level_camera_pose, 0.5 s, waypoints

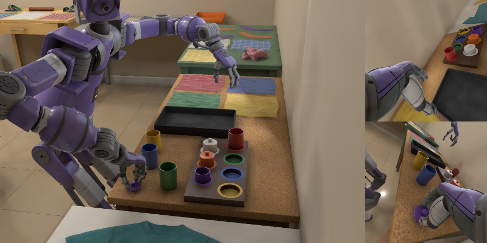R -179 714 1023, 1 100 0, 65 0 76, 29, tips 15 25 124, 24 69 125, 6 69 125, -10 40 66. L 165 558 1513, 0 100 0, -71 0 71, 72, tips 15 -3 124, 24 -90 126, 6 -90 126, -10 -40 66. Base. Camera 1541, -1 44 90, 100 2 0
R455678506501600500565500576029t500500500i500500500m500500500r500500500 L541640628500600500429500571072t500500500i500500500m500500500r500500500 B500500500

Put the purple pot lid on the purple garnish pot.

R455679506501600500565500576020t500505500i500495500m500495500 Lt501500500
